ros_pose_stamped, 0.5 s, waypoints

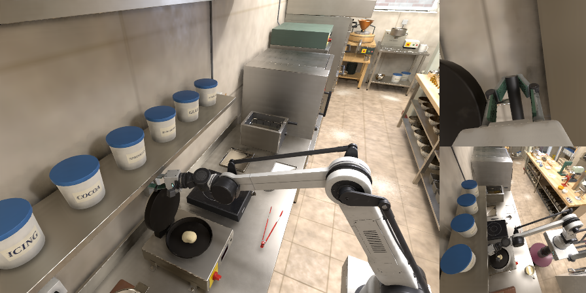R 1000 75 1302, 93 32 -15, 16 0 99, 19. Camera 407 601 1976, 36 -75 -56, -90 -43 0
pose: {position: {x: 0.9997, y: 0.0754, z: 1.3019}, orientation: {x: 0.457, y: 0.604, z: 0.542, w: 0.364}}
gripper: {position: 0.0192}

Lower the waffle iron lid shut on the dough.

pose: {position: {x: 0.8688, y: 0.0753, z: 1.2858}, orientation: {x: 0.502, y: 0.639, z: 0.498, w: 0.303}}
gripper: {position: 0.0087}
